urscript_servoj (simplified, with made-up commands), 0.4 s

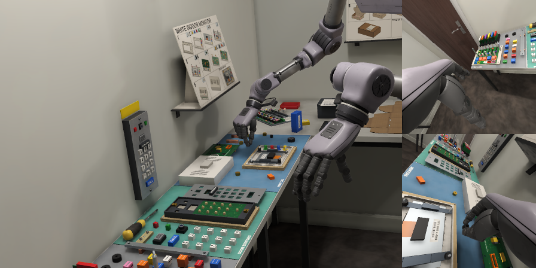R joints -20 37 87 61 -34 -36, 341 -460 72, 2 3 -100, 95 32 3, 0, tips 14 35 125, 21 56 126, 5 44 66, -12 42 58, -28 39 53. L joints 22 23 85 23 -71 -2, 592 424 283, 0 0 -100, -100 0 0, 96, tips 15 12 123, 26 -105 124, 5 -106 125, -16 -106 122, -40 -102 103. Torso joints 734. Base. Camera 1113 1197 706, -31 -90 -30, -93 36 -11
right: servoj([-0.3425, 0.6387, 1.5231, 1.0727, -0.5886, -0.6279])
right: rq_move(255)
right: set_thumb([0.014, 0.035, 0.125])
right: set_index([0.021, 0.056, 0.126])
right: set_middle([0.005, 0.044, 0.066])
right: set_ring([-0.012, 0.042, 0.058])
right: set_little([-0.028, 0.039, 0.053])
left: servoj([0.3856, 0.3952, 1.4886, 0.4043, -1.2346, -0.0334])
left: rq_move(0)
left: set_thumb([0.015, 0.012, 0.123])
left: set_index([0.026, -0.105, 0.124])
left: set_middle([0.005, -0.106, 0.125])
left: set_ring([-0.016, -0.106, 0.122])
left: set_little([-0.040, -0.102, 0.103])
set_torso([0.734])
set_base([0.000, 0.000, 0.0000])

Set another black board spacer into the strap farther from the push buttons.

right: servoj([-0.2582, 0.5410, 1.5453, 1.0608, -0.7482, -0.8061])
right: rq_move(254)
right: set_thumb([0.017, 0.045, 0.123])
right: set_index([0.020, 0.047, 0.123])
right: set_ring([-0.011, 0.042, 0.058])
right: set_little([-0.027, 0.039, 0.054])
left: servoj([0.3858, 0.3957, 1.4884, 0.4053, -1.2346, -0.0334])
set_base([0.000, 0.000, 0.0004])
